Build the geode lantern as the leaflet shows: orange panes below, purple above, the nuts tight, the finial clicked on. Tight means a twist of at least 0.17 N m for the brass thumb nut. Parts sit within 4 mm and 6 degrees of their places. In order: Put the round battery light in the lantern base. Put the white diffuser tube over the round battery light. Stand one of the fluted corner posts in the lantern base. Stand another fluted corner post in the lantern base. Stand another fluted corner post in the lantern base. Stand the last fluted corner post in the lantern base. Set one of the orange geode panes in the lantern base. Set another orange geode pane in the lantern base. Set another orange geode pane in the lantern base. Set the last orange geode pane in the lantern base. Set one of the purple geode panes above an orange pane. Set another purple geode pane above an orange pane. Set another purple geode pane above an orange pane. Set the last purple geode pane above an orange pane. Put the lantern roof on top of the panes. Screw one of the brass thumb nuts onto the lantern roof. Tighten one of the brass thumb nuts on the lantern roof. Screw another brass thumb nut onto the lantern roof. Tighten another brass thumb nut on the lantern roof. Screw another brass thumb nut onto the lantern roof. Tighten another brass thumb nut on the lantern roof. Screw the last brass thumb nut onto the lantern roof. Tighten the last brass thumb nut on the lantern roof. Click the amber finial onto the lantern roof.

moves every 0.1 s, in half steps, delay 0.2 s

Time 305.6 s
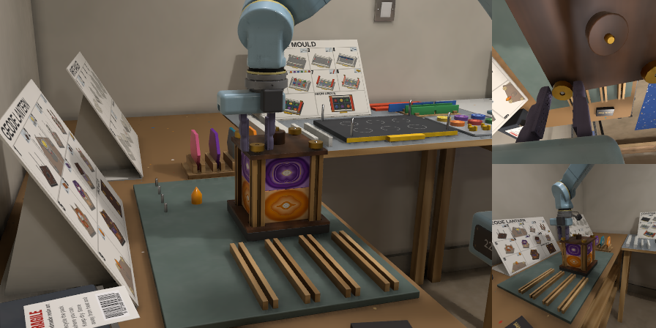C516 R506557468499600501591500542029e576465476

R490500504498418500500
R492500500498442500500
R496500498500472500500
R498500500500492500500
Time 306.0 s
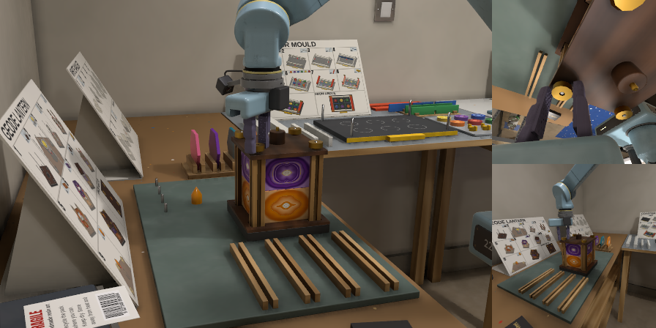C516 R504557470499600501544500590029e575467482

hold
hold
R500500500500502500490
hold
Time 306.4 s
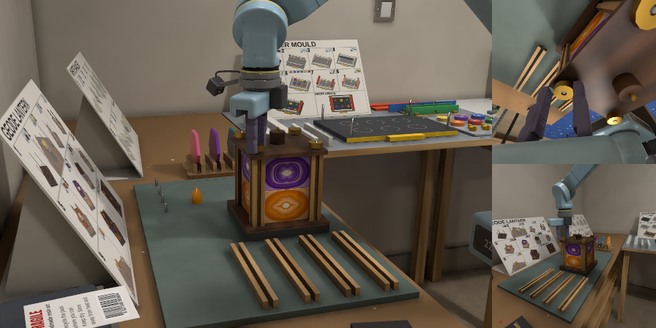C516 R504557470499600501537500593029e575467482

hold
R502500500500500500494
hold
hold
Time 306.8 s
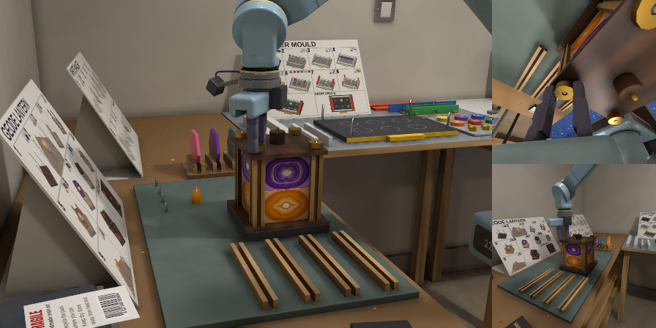C516 R504557469499600500538500593022e575467482

R502500500500508500500
R504500498500538500500
R506500496500568500500
R508500494500588500500
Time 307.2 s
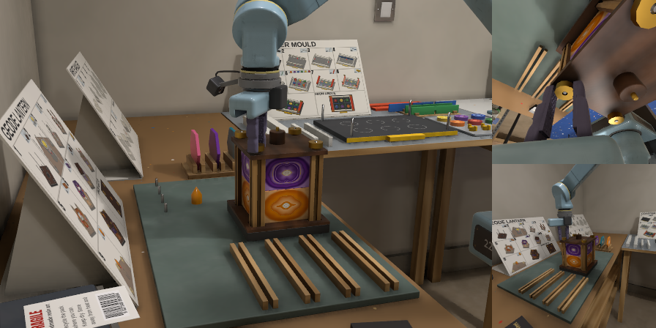C516 R504557469499600500544500590022e575467481

R508500492500602500500
R506500490500606500500
R504500488500606500500
R500500488500608500500
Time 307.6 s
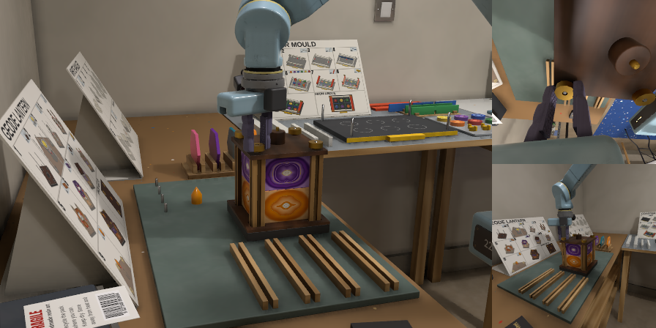C516 R506557468499600500591501541022e576465475

R498500488500610500500
R496500488500610500500
R494500490500608500500
R492500492500610500500
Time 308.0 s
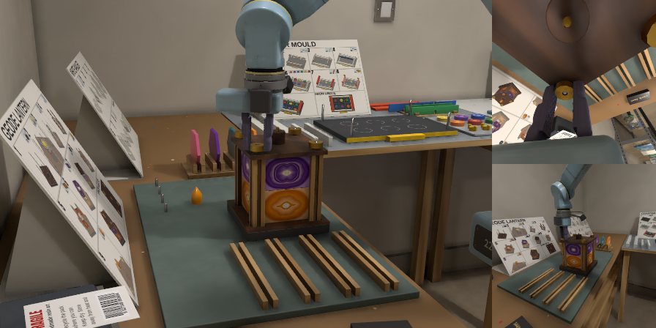C516 R506557466499600500592501460022e575463467

R490500494500610500500
R488500496500612498500
R486500498500614498500
R486500502502616500500
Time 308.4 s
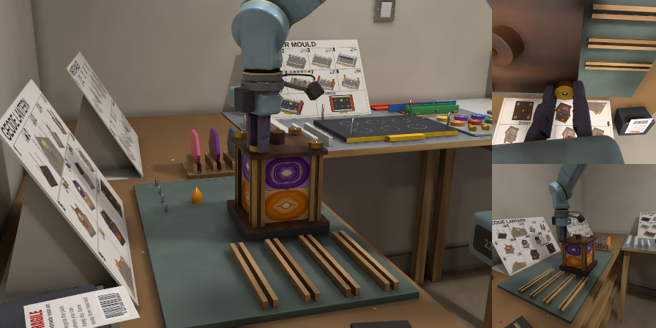C516 R504557464499600500532500405022e574464459

R486500504502616500500
R488500506502618500500
R490500510502616500500
R492500512502614500500
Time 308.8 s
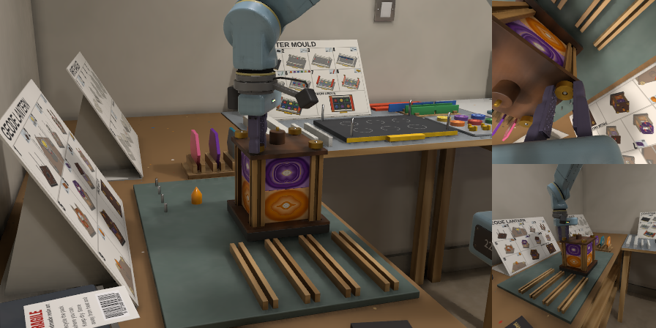C516 R502557464500600500446500416022e571466451

R494500512502618500500
R498500514502616500500
R500500514502616500500
R502500514500616500500
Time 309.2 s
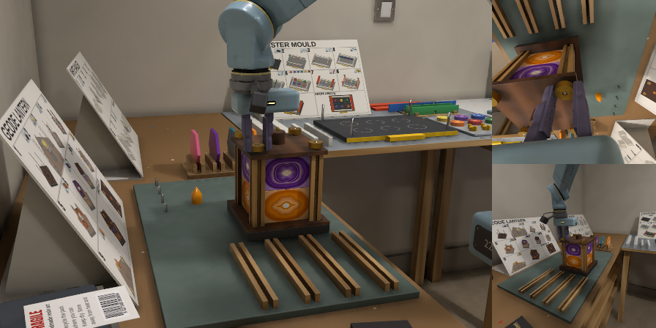C516 R500557466500600500401500489022e569469444

R506500512500618500500
R508500512502618500500
R510500510502616500500
R512500506502614500500
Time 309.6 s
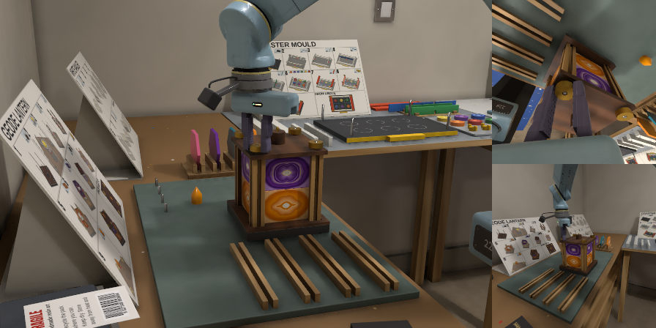C516 R501557468500600500429500570022e567472435

R512500504502616500500
R512500502502604500500
R510500500502580500500
R506500500502550500500
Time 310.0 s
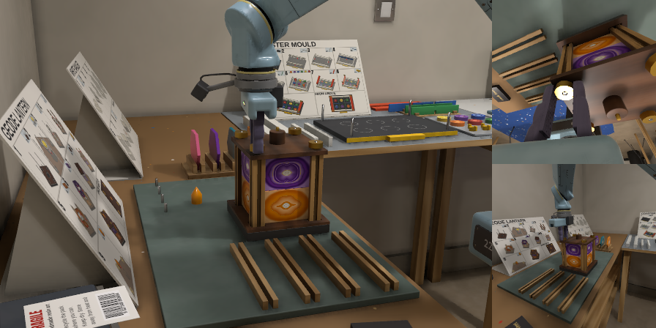C516 R503557469500600500508500600022e566477426

hold
R502500500500504500500
hold
hold
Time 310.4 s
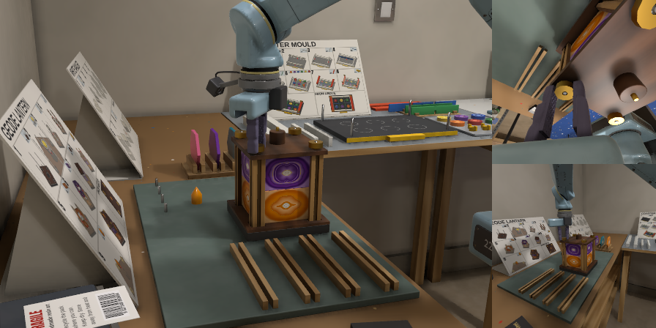C516 R504557469500600500538500592022e565479423

R502500500500500500514
R502500500500500500507
hold
hold
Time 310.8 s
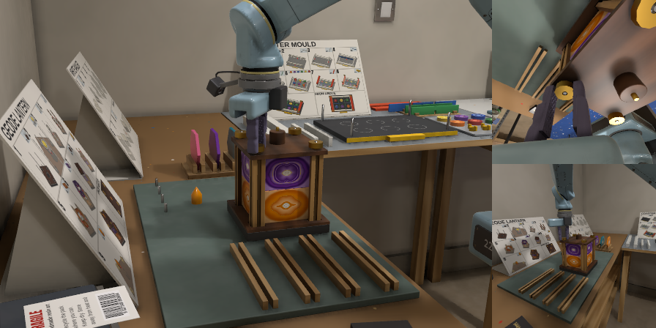C516 R504557469500600500539500592026e565479423

R498500502500480500500
R496500506500450500500
R492500508500420500500
R488500504500398500500
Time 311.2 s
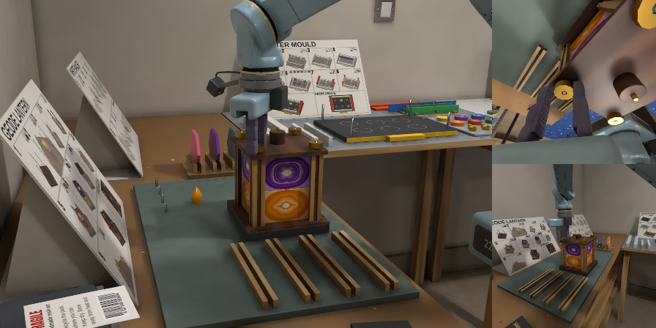C516 R504557469500600500528500596029e566478425

R486500498500386500500
R486500494500384500500
R488500492500384498500
R490498490500384498500
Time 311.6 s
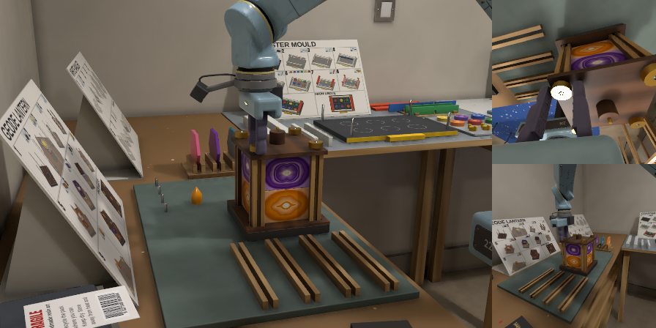C516 R502557470500600500452500588029e567473435

R492500486500384500500
R496500486498384500500
R498500486500384500500
R502500486500384500500
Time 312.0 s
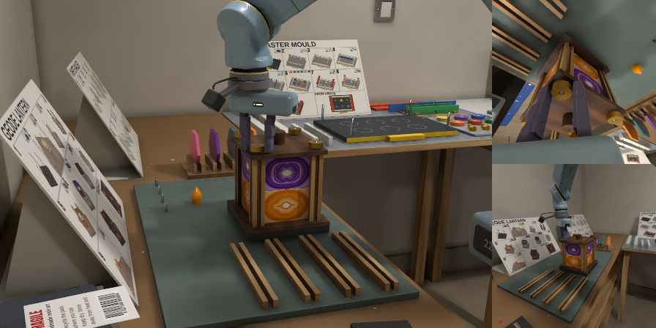C516 R500557467500600500402499519029e568470443

R506500486500384500500
R508500488500384498500
R510500490500384498500
R512500492500386500500
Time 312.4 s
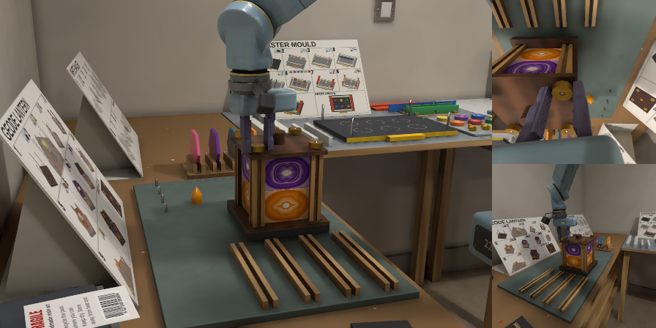C516 R500557464499600500424500435029e571467451

R514498496500386500500
R516498498500384500500
R514502502498386500500
R514500506498386500500
